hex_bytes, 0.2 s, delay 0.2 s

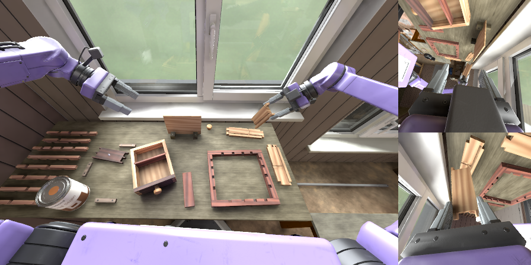R 304 393 419, -65 75 6, 27 31 -91, 56. L -239 304 364, 71 71 0, 1 0 100, 73. Base. Head 3 53. Camera 583, 0 79 61, 100 0 0

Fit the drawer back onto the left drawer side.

8B78097EB80180A9BC820800800800800800800387800800800800800
